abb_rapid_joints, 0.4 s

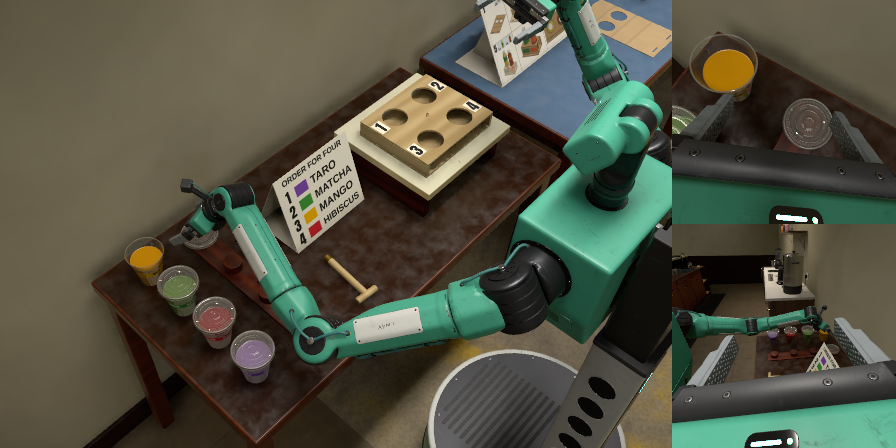R joints 64 49 -13 115 -54 65 -24, 464 -188 571, 12 99 -7, 98 -11 18, 110. L joints 55 39 -35 73 -151 72 36, 825 467 151, 65 24 -72, 35 -94 0, 110. Torso joints 609. Base. Camera -230 1053 1526, 44 -46 -77, -72 -69 0
T_ROB_R: MoveAbsJ [64.3,49.1,-13.1,115.0,-54.2,64.9,-24.3], vmax, fine, tool0;
T_ROB_R: g_MoveTo 110.0;
T_ROB_L: MoveAbsJ [54.8,39.2,-35.2,73.4,-151.3,71.8,35.7], vmax, fine, tool0;
T_ROB_L: g_MoveTo 110.0;
Set_torso [609.3];
Set_base [0.0,0.0,0.0];

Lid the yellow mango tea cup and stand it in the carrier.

T_ROB_R: MoveAbsJ [64.3,49.2,-13.1,115.1,-54.2,64.9,-24.3], vmax, fine, tool0;
T_ROB_L: MoveAbsJ [53.9,33.8,-37.9,65.2,-150.8,60.8,30.2], vmax, fine, tool0;
